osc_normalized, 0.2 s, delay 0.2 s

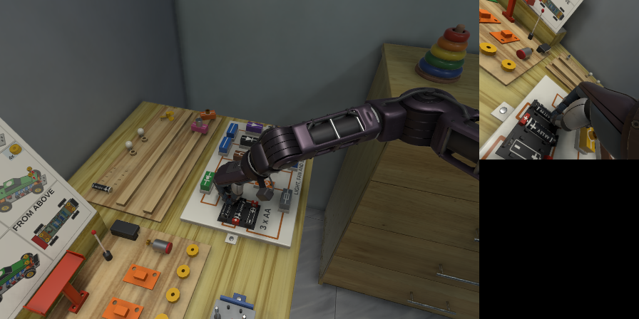R 602 -198 38, 1 0 -100, 99 13 1, 0, tips 13 33 104, 15 42 105, 5 36 60, -8 34 53, -18 33 48. Base. Camera 409 167 568, 30 -65 -70, -90 -43 2

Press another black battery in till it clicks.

[-0.002, 0.002, 0.026, 0.000, 0.000, 0.000, 1.00, 0.000, 0.000, 0.000, 0.000, 0.000, 0.000, 0.001, 0.007, -0.009, 0.001, 0.006, -0.012, 0.000, 0.000, 0.000, 0.000, 0.000, 0.000]
